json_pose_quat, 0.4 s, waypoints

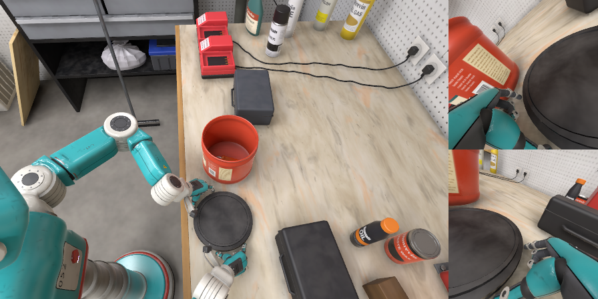R 463 6 10, -9 54 -84, 99 16 -1, 47, tips 10 -8 81, 10 69 82, 4 29 49, -7 26 44, -14 26 39. L 399 157 11, 11 -15 -98, -79 -61 0, 47, tips 10 8 79, 10 -69 80, 4 -28 49, -6 -27 43, -14 -26 39. Camera 397 -106 714, 10 52 -85, 99 -12 4
{"right": {"position": [0.463, 0.006, 0.010], "rotation": [0.217, -0.623, -0.729, -0.182], "gripper": 0.047, "thumb": [0.010, -0.008, 0.081], "index": [0.010, 0.069, 0.082], "middle": [0.004, 0.029, 0.049], "ring": [-0.007, 0.026, 0.044], "little": [-0.014, 0.026, 0.039]}, "left": {"position": [0.399, 0.157, 0.011], "rotation": [0.040, 0.893, -0.440, 0.083], "gripper": 0.047, "thumb": [0.010, 0.008, 0.079], "index": [0.010, -0.069, 0.080], "middle": [0.004, -0.028, 0.049], "ring": [-0.006, -0.027, 0.043], "little": [-0.014, -0.026, 0.039]}}

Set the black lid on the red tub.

{"right": {"position": [0.461, 0.014, 0.020], "index": [0.011, 0.069, 0.082]}, "left": {"position": [0.403, 0.152, 0.021], "gripper": 0.046, "thumb": [0.010, 0.007, 0.080], "middle": [0.004, -0.029, 0.048], "little": [-0.014, -0.026, 0.038]}}
